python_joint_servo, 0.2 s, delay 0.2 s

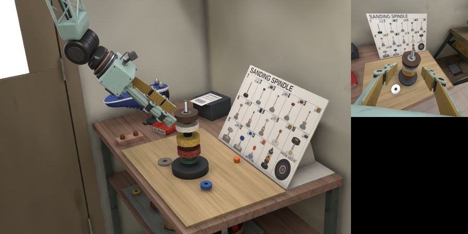R joints -37 46 117 -100 40 -24, 786 309 225, 64 -30 -71, -42 -91 0, 90. Torso joints 230. Camera 225 -1036 858, 36 84 -41, 90 -43 -8
arm.servo_j([-0.651, 0.797, 2.048, -1.745, 0.690, -0.419])
arm.gripper.move(0.090)
torso.move(0.230)

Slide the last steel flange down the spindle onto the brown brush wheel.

arm.servo_j([-0.730, 0.922, 1.973, -1.655, 0.740, -0.346])
arm.gripper.move(0.076)
